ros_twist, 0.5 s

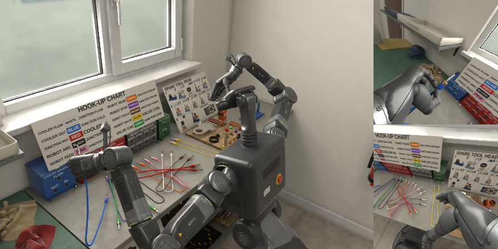R 394 -279 333, -27 55 -79, 94 -3 -34, 96, tips 15 -12 123, 21 106 124, 4 106 125, -13 107 122, -28 104 102. L 433 513 321, 70 -38 -60, -48 -88 0, 0, tips 17 -36 108, 19 -53 109, 7 -45 63, -10 -43 56, -22 -42 51. Base. Camera -433 992 974, 56 -68 -47, -77 -64 2

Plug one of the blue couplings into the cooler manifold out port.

right_twist: {linear: {x: 0.000, y: 0.000, z: 0.000}, angular: {x: 0.00, y: 0.00, z: 0.00}}
right_gripper: {position: 0.096}
right_thumb: {thumb_x: 0.000, thumb_y: 0.000, thumb_z: 0.000}
right_index: {index_x: 0.000, index_y: 0.000, index_z: 0.000}
right_middle: {middle_x: 0.000, middle_y: 0.000, middle_z: 0.000}
right_ring: {ring_x: 0.000, ring_y: 0.000, ring_z: 0.000}
right_little: {little_x: 0.000, little_y: 0.000, little_z: 0.000}
left_twist: {linear: {x: 0.103, y: 0.010, z: -0.201}, angular: {x: 0.25, y: 0.64, z: 0.41}}
left_gripper: {position: 0.000}
left_thumb: {thumb_x: 0.000, thumb_y: 0.000, thumb_z: 0.000}
left_index: {index_x: 0.000, index_y: 0.000, index_z: 0.000}
left_middle: {middle_x: 0.000, middle_y: 0.000, middle_z: 0.000}
left_ring: {ring_x: 0.000, ring_y: 0.000, ring_z: 0.000}
left_little: {little_x: 0.000, little_y: 0.000, little_z: 0.000}
cmd_vel: {linear: {x: 0.000, y: 0.000}, angular: {z: 0.000}}
